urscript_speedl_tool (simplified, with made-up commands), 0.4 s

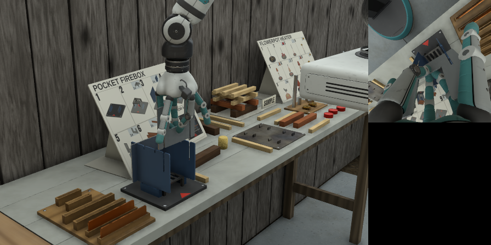R -21 399 1139, -2 100 2, -76 -3 65, 1, tips 0 -8 146, 100 -32 140, 6 7 147, -6 7 148, -89 -29 145. Base. Camera 596, 0 32 95, 100 1 0

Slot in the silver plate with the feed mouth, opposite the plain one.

speedl(in_tool([0.000, 0.000, 0.020, 0.00, 0.00, 0.00]), a=5)
rq_move(255)
set_thumb([0.000, 0.000, 0.000])
set_index([0.000, 0.000, 0.000])
set_middle([0.000, 0.000, 0.000])
set_ring([0.000, 0.000, 0.000])
set_little([0.000, 0.000, 0.000])
set_base([0.000, 0.000, 0.000])
